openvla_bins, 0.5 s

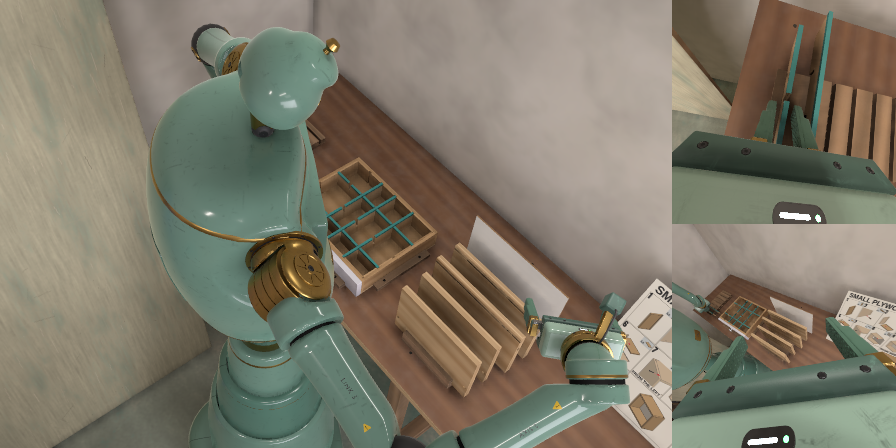R 367 141 1162, 11 -32 94, 99 16 -6, 110. L -265 -192 2039, -42 8 90, 78 -47 41, 22. Base. Camera 1566, 4 -60 -80

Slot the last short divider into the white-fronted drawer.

128 128 128 128 128 128 255 128 129 129 129 129 127 51 128 128 128
